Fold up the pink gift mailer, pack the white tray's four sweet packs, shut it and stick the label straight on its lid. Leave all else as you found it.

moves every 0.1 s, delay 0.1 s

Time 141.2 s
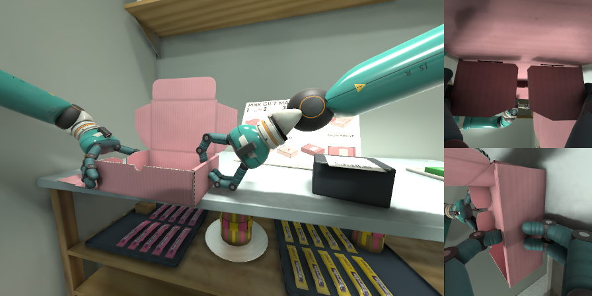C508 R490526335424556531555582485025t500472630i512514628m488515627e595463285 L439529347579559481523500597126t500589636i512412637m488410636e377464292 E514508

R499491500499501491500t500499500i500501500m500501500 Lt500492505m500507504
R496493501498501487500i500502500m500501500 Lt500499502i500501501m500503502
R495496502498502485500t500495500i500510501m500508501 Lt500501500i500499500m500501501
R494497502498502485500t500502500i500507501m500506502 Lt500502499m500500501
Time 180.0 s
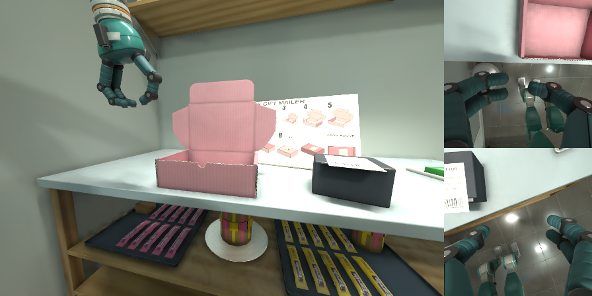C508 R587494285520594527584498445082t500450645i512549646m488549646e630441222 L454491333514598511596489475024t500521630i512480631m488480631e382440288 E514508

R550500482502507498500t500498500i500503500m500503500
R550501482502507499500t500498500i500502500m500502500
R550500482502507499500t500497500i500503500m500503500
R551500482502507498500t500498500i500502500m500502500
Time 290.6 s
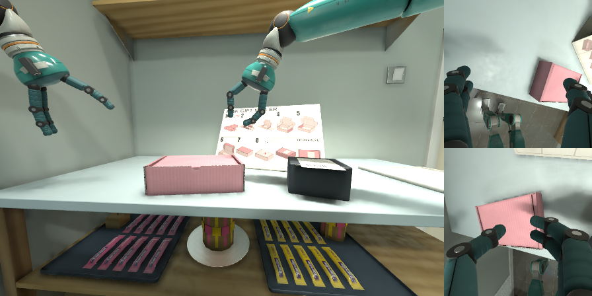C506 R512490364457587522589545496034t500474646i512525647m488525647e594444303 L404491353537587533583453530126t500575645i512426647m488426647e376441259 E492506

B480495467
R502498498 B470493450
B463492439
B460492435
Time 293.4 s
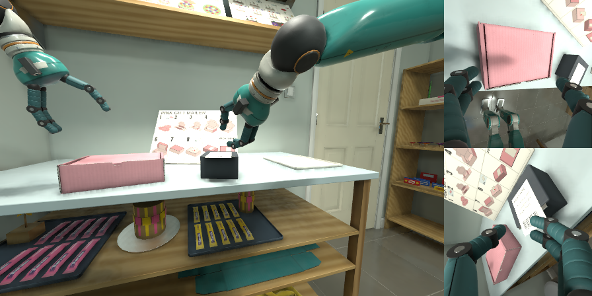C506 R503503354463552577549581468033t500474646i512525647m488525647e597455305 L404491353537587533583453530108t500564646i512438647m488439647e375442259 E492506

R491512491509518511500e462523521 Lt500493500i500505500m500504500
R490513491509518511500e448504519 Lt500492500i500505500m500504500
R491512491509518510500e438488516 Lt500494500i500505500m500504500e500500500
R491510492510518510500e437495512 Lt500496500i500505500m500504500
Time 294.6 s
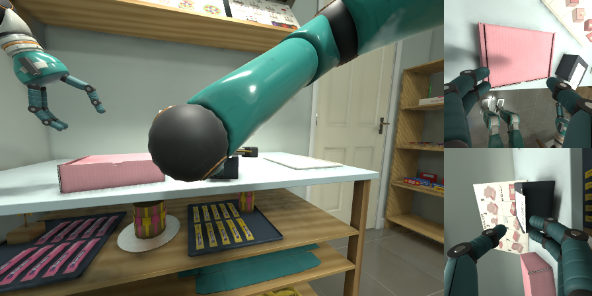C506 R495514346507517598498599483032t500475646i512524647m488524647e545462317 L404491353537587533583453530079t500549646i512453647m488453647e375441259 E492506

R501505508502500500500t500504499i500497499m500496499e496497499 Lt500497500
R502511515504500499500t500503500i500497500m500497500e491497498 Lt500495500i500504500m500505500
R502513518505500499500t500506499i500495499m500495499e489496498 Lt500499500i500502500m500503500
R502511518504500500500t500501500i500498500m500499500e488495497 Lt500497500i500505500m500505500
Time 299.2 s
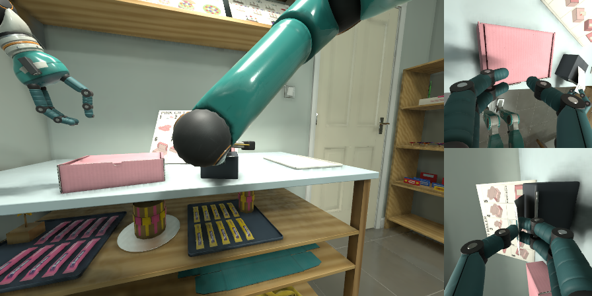C506 R496509357507514599499599486000t500494642i512506644m488505645e544449314 L404491353537587533583453530022t500519645i512480647m488480647e375441259 E492506

R499478494497500500500e506479494 Li500505500m500505500
R499486496 Lt500493497i500506498m500505498
Lt500499500i500502500m500502500
hold
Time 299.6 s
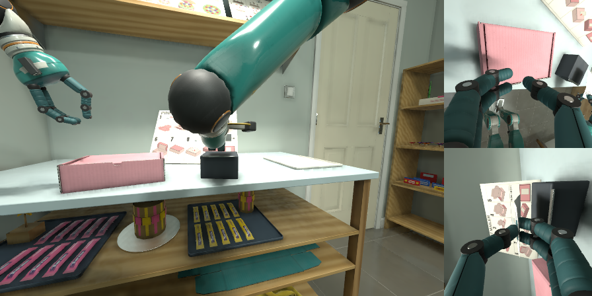C506 R496503355507517598499599483000t500494642i512506644m488505644e545443312 L404491353537587533583453530011t500513644i512486646m488485646e375441259 E492506

hold
R481498503499495500500 Lt500500501i500502500m500502500
R462495506497490500500 Lt500495499i500504499m500504499
R454494507497487500500e488494496 Lt500497500i500503500m500503500
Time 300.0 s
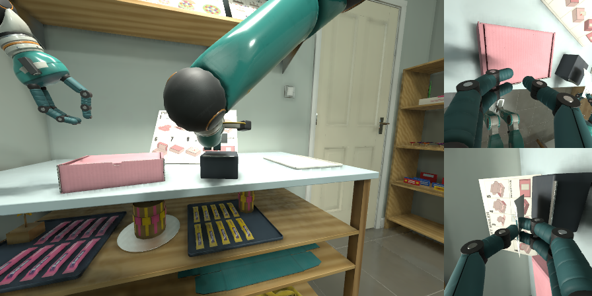C506 R488502357500519598500598481000t500494642i512506644m488505644e543443312 L404491353537587533583453530011t500514645i512487646m488486646e375441259 E492506

R454495507497486500500e489494496 Lt500493497i500505498m500505498
R454496507497486499500e488496496 Lt500485492i500512495m500512495
R455496507497486499500 Lt500498500i500501500m500501500
R453495507497486500500 Lt500495498i500504499m500504499
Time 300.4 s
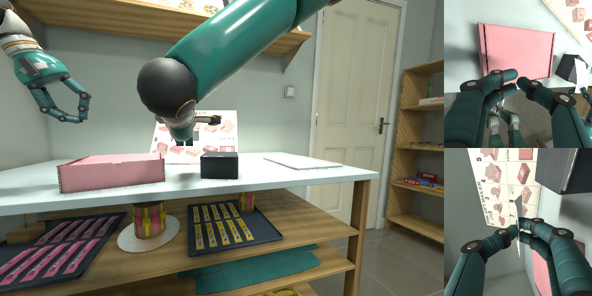C506 R468500360481523595505597478000t500494642i512506644m488505644e538442310 L404491353537587533583453530000t500504641i512494644m488494644e375441259 E492506

R453495507497487500500i500485493m500481490e488503498 Lt500509504i500494503m500494503
R454497506496488499500e485501496 Lt500507503i500496502m500497502
R456497504496489499500e484503496
R459499502495493499500e480505495
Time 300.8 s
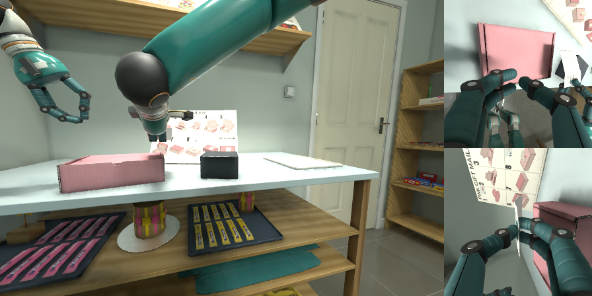C506 R448498362465528589510596474000t500494642i512506644m488505644e531443309 L404491353537587533583453530005t500512645i512489646m488490646e375441259 E492506

R462502500495497498500e475505492
R462502498494499498500
R464503497494500498500
R478502498
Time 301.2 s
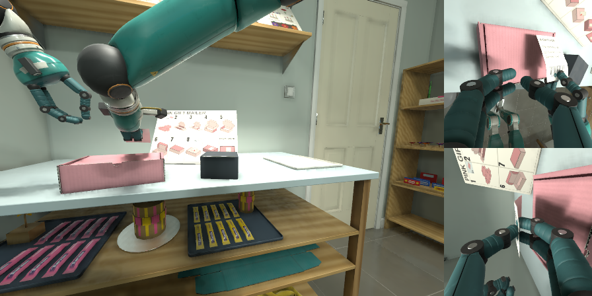C506 R431500362464537586514593466000t500494642i512506644m488505644e520446305 L404491353537587533583453530006t500512645i512489646m488489647e375441259 E492506

R493501499499499499500
R500500500
hold
R500501500 L501501503
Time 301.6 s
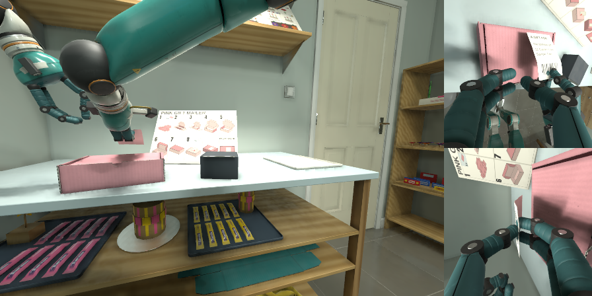C506 R429500362464538585515593465000t500494642i512506644m488505644e518447305 L404491353537587533583453530006t500512645i512489646m488489647e375441259 E492506

R500506500499500499500 L507506516501499502500
R501511501498501497500 L515512531502499504500
R501514501497501496500 L519516539502499504500
R501514500497500496500 L518516540502499504500
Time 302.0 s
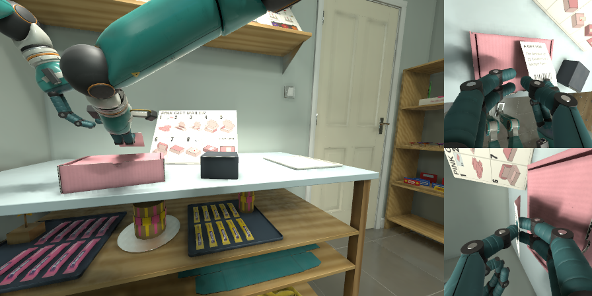C506 R430504362466541585518591463000t500494642i512506644m488505644e517449305 L410495364533588535585456530006t500512645i512489646m488489647e382443269 E492506

R501512499498500497500 L517516536503498504500
R502510499499500498500e497500498 L517516532503498504500
R502508498e497501499 L517518525502499503500
R501507497 L518521519
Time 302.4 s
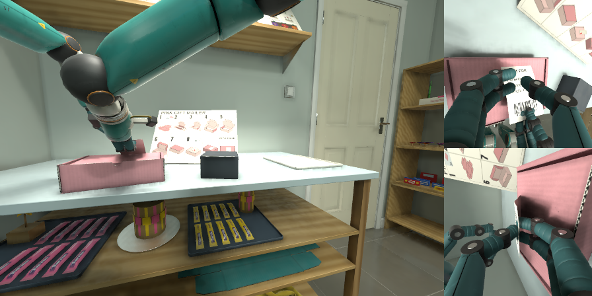C506 R430508361467544584521590461000t500494642i512506644m488505644e516450305 L417502378528588538586460530006t500512645i512489646m488489647e392447281 E492506

R501507497 L517521513
R501507497 L515521508
R500505498 L509513503
R500502499 L504505501
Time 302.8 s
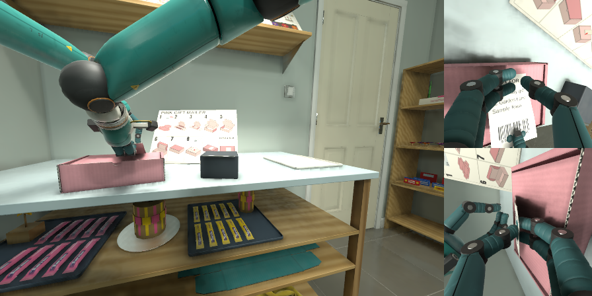C506 R431511360467544584521590461000t500494642i512506644m488505644e516451305 L423510382527588538586460530006t500512645i512489646m488489647e396450286 E492506

hold
hold
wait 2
L499499500
hold
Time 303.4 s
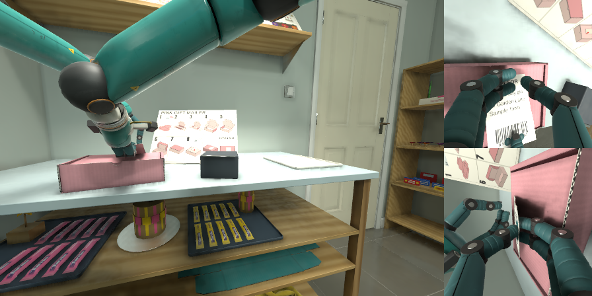C506 R431511360467544584521590461000t500494642i512506644m488505644e516451305 L423510382527588539586460530006t500512645i512489646m488489647e396450286 E492506

hold
hold
L500505500
L499510501
L499514501e502503503
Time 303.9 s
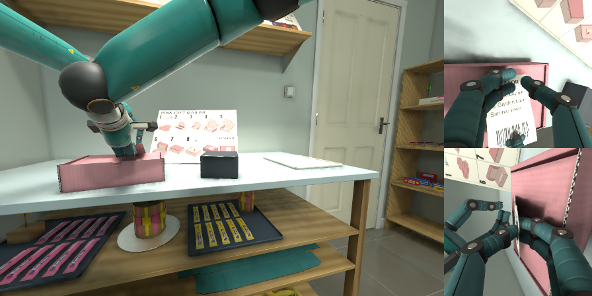C506 R431511360467544584521590461000t500494642i512506644m488505644e516451305 L423511382527588539586460530006t500512645i512489646m488489647e396451286 E492506

L500513501
hold
L500503500
Lm500497501
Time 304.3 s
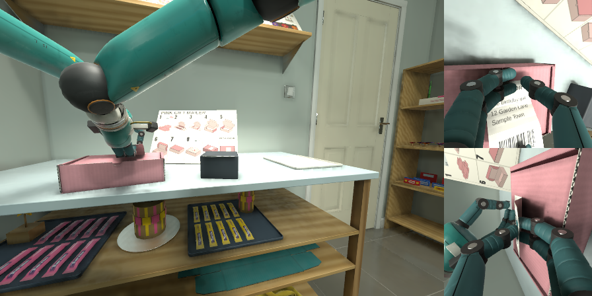C506 R431511360467544584521590461000t500494642i512506644m488505644e516451305 L423515382527588539586460530005t500512645i512489646m488491646e396452286 E492506

hold
L500502500
L500503500m500496502
L500505500m500495502
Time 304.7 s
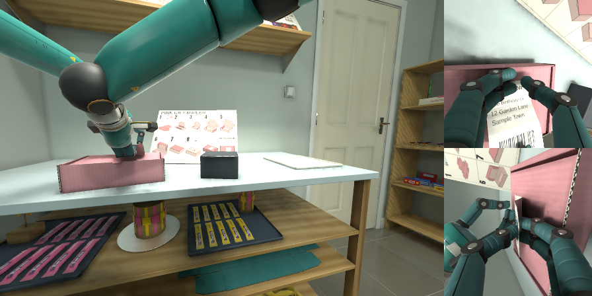C506 R431511360467544584521590461000t500494642i512506644m488505644e516451305 L423515382527588539586460530005t500512645i512489646m488492645e396452286 E492506

L500506500
Lm500493503
Lm500492504
Lm500491504
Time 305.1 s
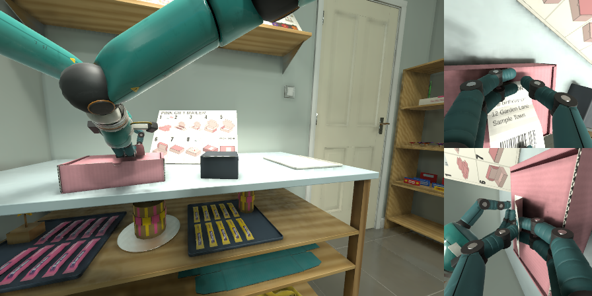C506 R431511360467544584521590461000t500494643i512506644m488505645e516451305 L423516382527588539586460530004t500512645i512489646m488493644e396452287 E492506

Lm500490505
Lm500489505
Rt500516491i500488494m500485492
Rt500506497i500496498m500495497 L500506501m500488505
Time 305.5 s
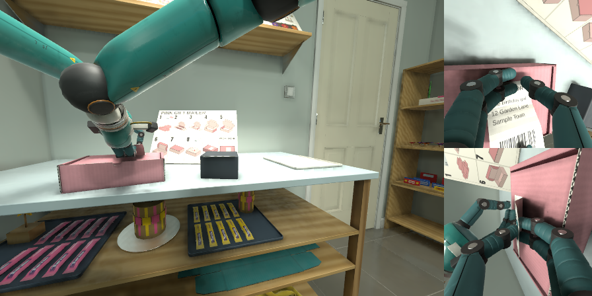C506 R431511360467544584521590461000t500494643i512506644m488505645e516451305 L423516382528588539586460530004t500512645i512489646m488493645e396452287 E492506

Rt500499500i500501500m500501500 L500507501m500487505
R500499500t500498500i500502500m500502500
Rt500500499i500499500m500500499 Lm500486505
R500499500t500499500i500500499m500501500 L500507500m500485506
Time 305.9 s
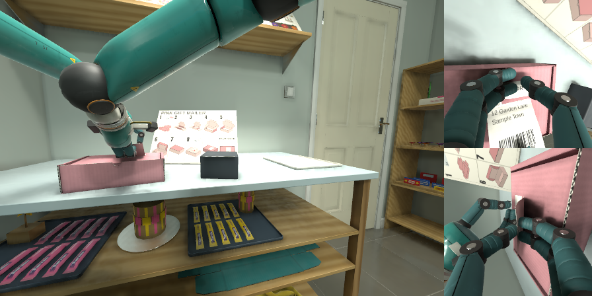C506 R431511360467544584521590461000t500492643i512509645m488507645e516451305 L423516382528588539586459530004t500512645i512489646m488492645e396453287 E492506

Rt500498500i500502500m500502500 Lm500484506
Rt500497500
R500500500t500499500 Lm500483506
Rm500501499 Lm500482506
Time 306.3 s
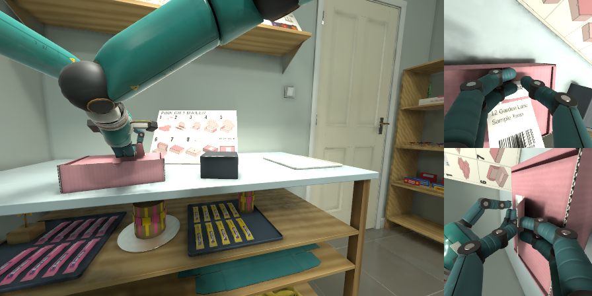C506 R431511360467544584521590461004t500489643i512511645m488509646e516451305 L423516382528588539586459530004t500512645i512489646m488492645e396453287 E492506

R500500499t500501500
R503499494498500499500i500499499 Lm500481506
R505497487497500498500 Lm500480506
R507495483496500498500i500497498m500497498
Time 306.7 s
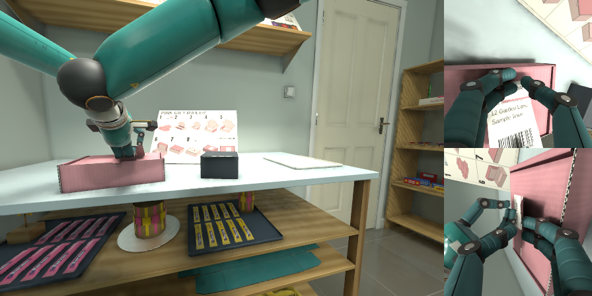C506 R432510358468546583522589459005t500490643i512513646m488512646e517450305 L423516382528588539586459530004t500512645i512489646m488492645e396452286 E492506

R507492483494500498500t500501500i500495498m500495497 Lm500479507
R504487492489501495500i500495499m500496498 Lm500479506
R500484502483501492500t500495502i500502502m500504501 Lm500479506
R495489511482496492500t500497502i500504502m500503502
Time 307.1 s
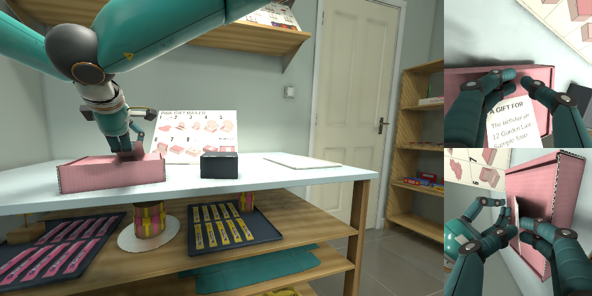C506 R434505354472560575527580446001t500490643i512509644m488508644e519444305 L423515382528588539586459530005t500512645i512489646m488490646e396453287 E492506

R493499517485490494500t500495502m500506503 Lm500479506
R492507522488486496500t500502500i500499500m500500501
R491511525490483496500t500508497i500494498m500494498 Lm500478506
R489513526490482496500t500516493i500488495m500488495
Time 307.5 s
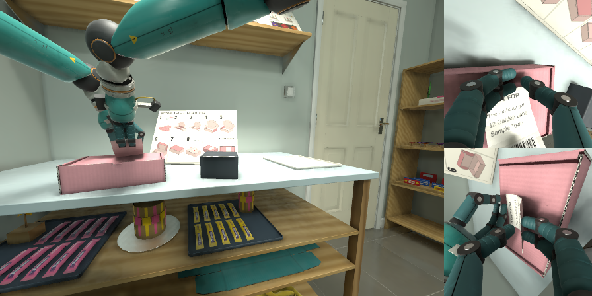C506 R431506360467574558541567438007t500488645i512512646m488512646e521448307 L423515382528588539586459530005t500512645i512489646m488490646e396452287 E492506

R489512524491484497500t500518491i500485494m500487494
R492509518495490498500t500514493i500489496m500491496 Lm500479505
Rt500515492i500487496
R496504507t500511494i500489497m500494498 Lm500483504
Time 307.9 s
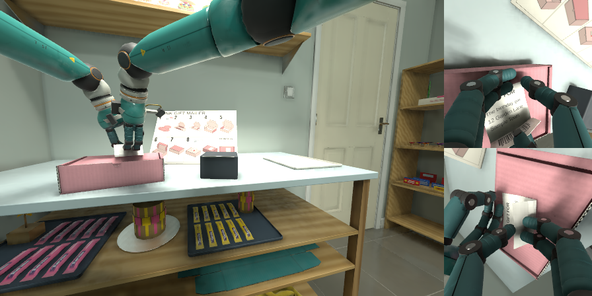C506 R428510367461582542555557439000t500493643i512514645m488504642e516459307 L422515383527587540586459530007t500512645i512489646m488486647e396452287 E492506

R498502502502499501500i500489497m500499500 L503511497m500483505
Rt500507496i500489497 L503510498m500484505
Rt500508496i500488497m500498500
Rt500509495m500498499 Lm500485504
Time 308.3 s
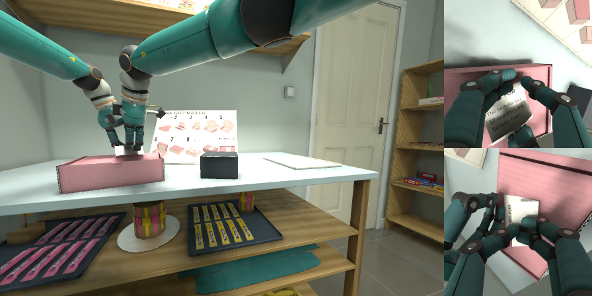C506 R428510368461582543555558439000t500493643i512513645m488503643e516459307 L422514383527587540586459530008t500512645i512489646m488486648e396452287 E492506

R498501501t500510495i500488497m500497499 L502510497m500486504
R500498498 Lm500487504
R503495494t500508496i500490497m500499500
R505492492t500504498i500492498m500502501 Lm500488504
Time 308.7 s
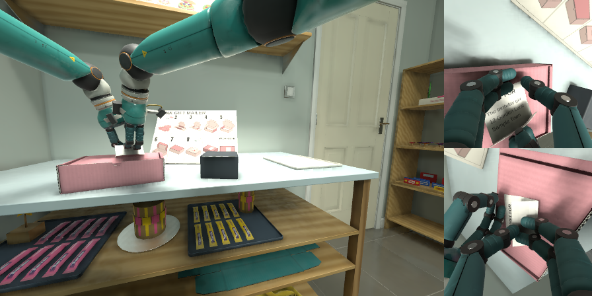C506 R429509366461581543555558440000t500495642i512510645m488503643e518457308 L422514383527588540586459530007t500512645i512489646m488487647e396452286 E492506

R505490491t500501499i500496498m500503501
R504489492t500497501i500502501m500504501 L502509498m500488504
R504489493t500492502i500506502m500507502 Lm500489504
R503489494t500488504i500510503m500511503
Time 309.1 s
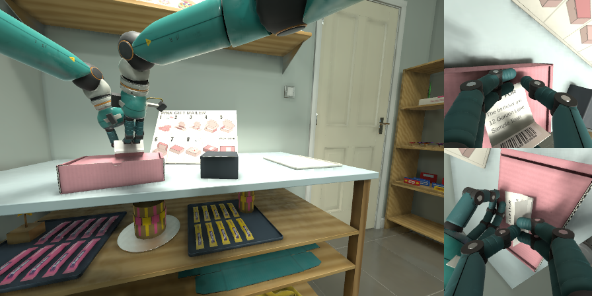C506 R431505363460581543555559440000t500493643i512507644m488507644e522453309 L422515383527588540586459530007t500512645i512489646m488487647e396452287 E492506

R502489495t500488503i500510502 Lm500489504
R501494496t500491502
Rt500494501 Lm500490504
Ri500501500
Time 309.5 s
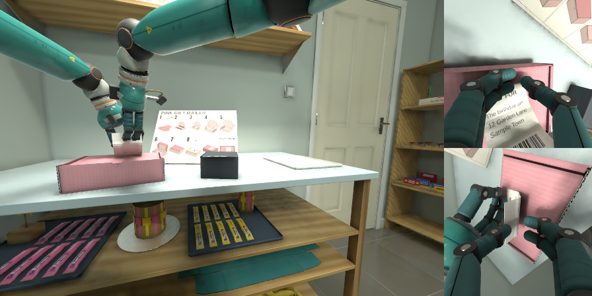C506 R431502361460581543555559440019t500480646i512517646m488516647e524451309 L422515383527588540586459530007t500512645i512489646m488487647e396452287 E492506

Rt500498500m500501500 Lm500490504
Lm500490504
hold
Rt500501500 Lm500490504
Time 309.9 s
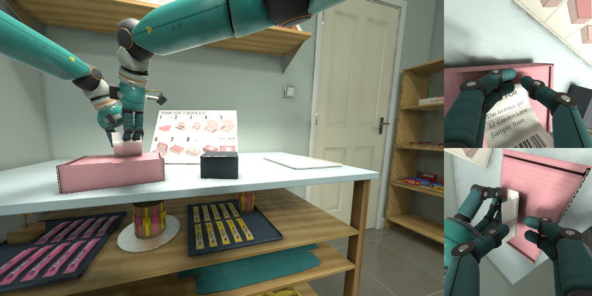C506 R431502361460581543555559440021t500479646i512517647m488517647e524451309 L422515383527588540586460530007t500512645i512489646m488488647e396452287 E492506

R499501502t500502500
Lm500491504
Rt500502500
R500500500
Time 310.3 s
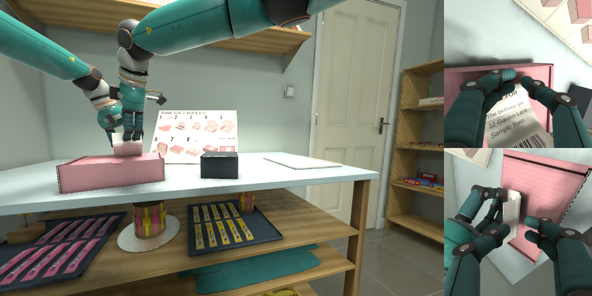C506 R431502361460581543555559440019t500481646i512517647m488517647e523451309 L422515383527588539586460530006t500512645i512489646m488489647e396452287 E492506

Rt500501500 Lm500491503
Rt500501500
hold
hold
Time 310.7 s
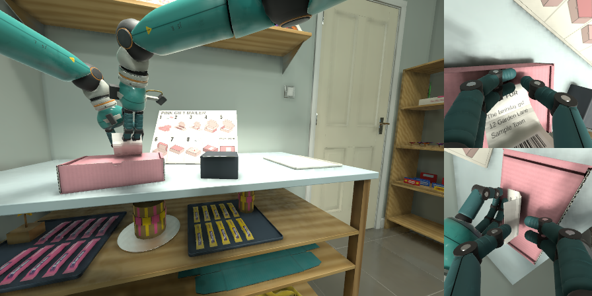C506 R431502361460581543555559440018t500482646i512517647m488517647e524451309 L422515383527588539586460530006t500512645i512489646m488489647e396452287 E492506

R500501502506503505500t500499500i500501500m500501500
R500501502513506510500t500498500i500502500m500502500e513485501
R500502502515507512500t500497500 L503508499
R499502501514507511500t500496500i500503500m500503500
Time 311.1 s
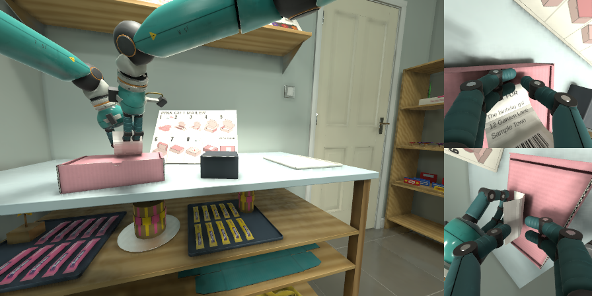C506 R431501362455569557543573447021t500481646i512518647m488518647e527446309 L422515383527588539586460530006t500512645i512489646m488489646e396452287 E492506

R498502501514508511500
R499501501515507512500t500495499i500504500m500504500
R499501501516504513500 Lm500490504
R500500502517502512500t500494499i500504500m500504500
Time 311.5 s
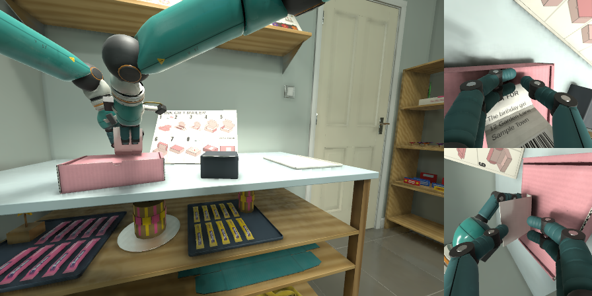C506 R430501363452550573528587459027t500477645i512521647m488521647e527446309 L422515383527588539586460530006t500512645i512489646m488489646e396452287 E492506

R500499501517501512500t500495500
R499501498516500511500t500494500i500504500m500504500e496510501
R498503497513499509500e473480483
R498501498510499507500e456460466
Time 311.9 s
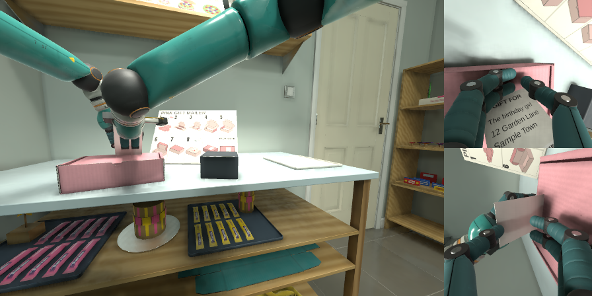C506 R430502362447523582513597480038t500471645i512525647m488525647e528454311 L422515382527588539586460530006t500512645i512489646m488489646e396453286 E492506

R501499502509501506500t500499501e452465459
R503498504508501506500t500501501e458480463
R502498503505501504500t500503501e475492477
Rt500503500
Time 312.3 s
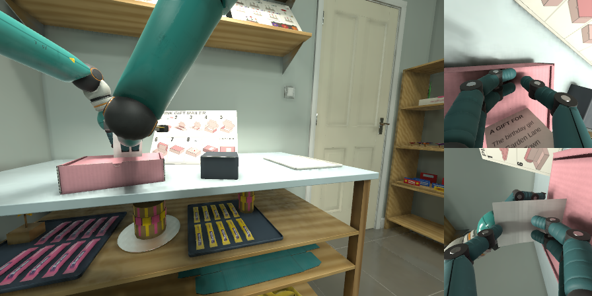C506 R430501362445507583504600494040t500470646i512527647m488527647e508440295 L422515383527588539586460530006t500512645i512489646m488489646e396453287 E492506

L503508499
Lm500489504
Rt500501500
hold
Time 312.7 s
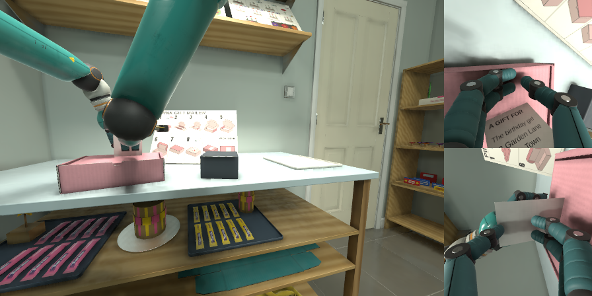C506 R430500363446507584504600494038t500472646i512527647m488527647e507440294 L422515383527588539586460530006t500512645i512489646m488489646e396452286 E492506

hold
hold
hold
hold
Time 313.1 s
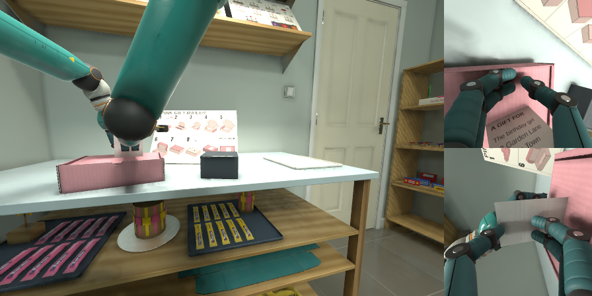C506 R430500363446507584504600494037t500472646i512527647m488527647e507440294 L422515383527588539586460530006t500512645i512489646m488489646e396452287 E492506

R500500501t500502500i500498500m500498500 L499502499m500489505
R500499501501500500500t500505499i500496499m500496499 L494496498
R500497501t500515495i500489497m500488497 L488490495m500489504
R500497500501500501500t500518494i500486496m500486496 L485485492500499500500
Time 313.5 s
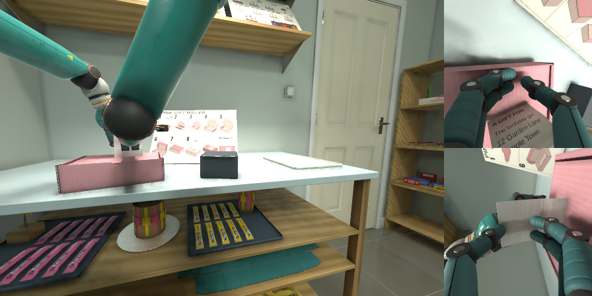C506 R430500363446506584504600495028t500478644i512523646m488522646e507440294 L420513381527588538586460531010t500512645i512489646m488482650e394451285 E492506

R500497500501500501500t500523490i500482494m500481494 L484480488m500501499
R500498500501500501500t500518493i500484495m500484495e497499497 L483479486500499500500m500508497
R500498500t500509497i500490498m500491498e495499496 L482479485500499500500m500509496
R499498500501500501500t500501503i500497501m500497501 L481480485500499500500m500507497
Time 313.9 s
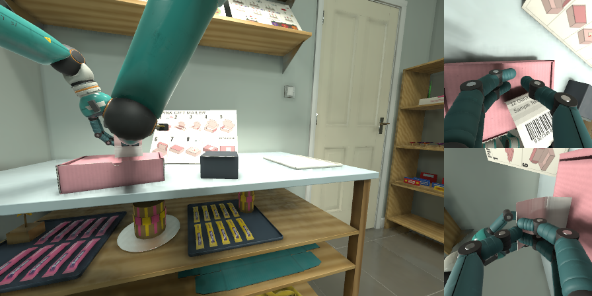C506 R430499363446504584502600496000t500498637i512506641m488506641e507440293 L412505376527588539586460532008t500512645i512489646m488486648e389447279 E492506

R500497500t500484508i500510505m500510505 L481480486500499500500
R500498500501500500500t500487507i500509504m500508504 L483481487500499500500
R500497501i500507503m500507503e497499497 L490488492
R500497501501500501500t500496502i500504501e496499496 L497496497
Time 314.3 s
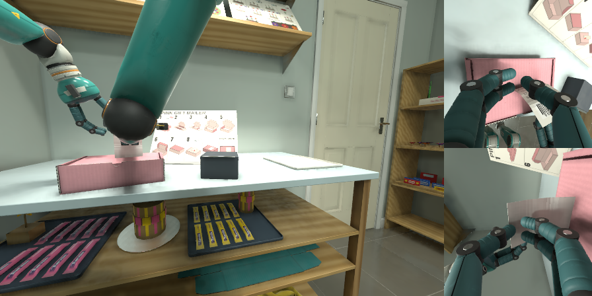C506 R430497363446503584502600498011t500486645i512514646m488513646e506439293 L406497371526588540585460533006t500512645i512489646m488489647e384444273 E492506

R500498500502500502500t500503499i500498499m500498499e496500496 L500500500
R500499500503500502500t500501501i500498501m500499501e495502496
R499499500503500501500t500506498i500496499m500496499e494503496
R499499501502500501500t500500501i500500501m500499501e495502496
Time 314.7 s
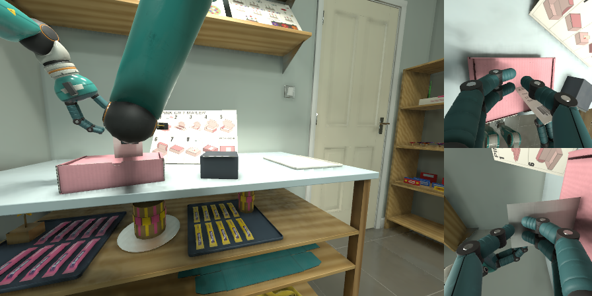C506 R430496363445499584499600501008t500487645i512513646m488512646e504440291 L406497370526588540585460533006t500512645i512489646m488489647e384444273 E492506

R500499501502500502500t500503499i500498499m500497499e494503496
R500499500502500502500t500508497i500494498m500494498e494503496
R500499500502500501500t500501500i500499500m500499500
Rt500497501i500501501m500502501
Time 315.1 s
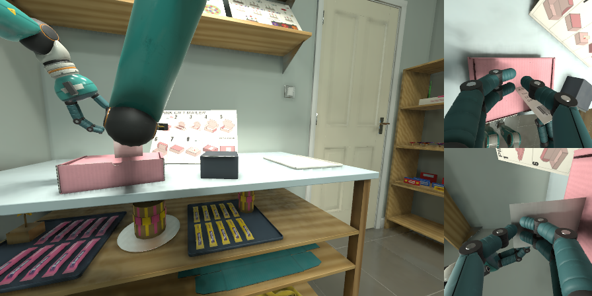C506 R430496363445495584497600504000t500493643i512509645m488508645e502440290 L406497370526588540585460533006t500512645i512489646m488489647e384444273 E492506

Ri500503502
hold
Rt500498501
Rt500499501
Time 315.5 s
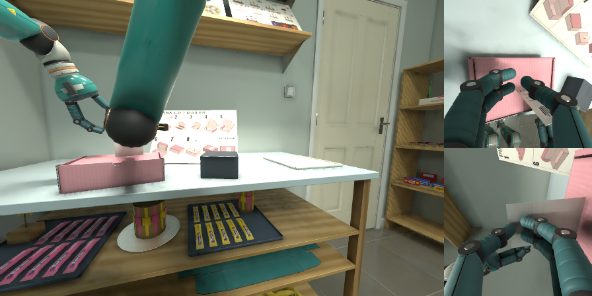C506 R430496363445495584497600504007t500488645i512512647m488511646e502441290 L406497370526588540585460533006t500512645i512489646m488489647e384444273 E492506

hold
R500500500
hold
hold
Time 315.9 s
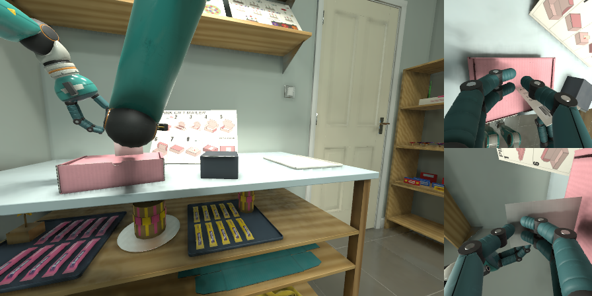C506 R430496363445495584497600504008t500487646i512512647m488511646e502441290 L406497370526588540585460533006t500512645i512489646m488489647e384444273 E492506

hold
hold
R497500504500502501500 L494500497
R495500509500504501500e499509504 L489500495
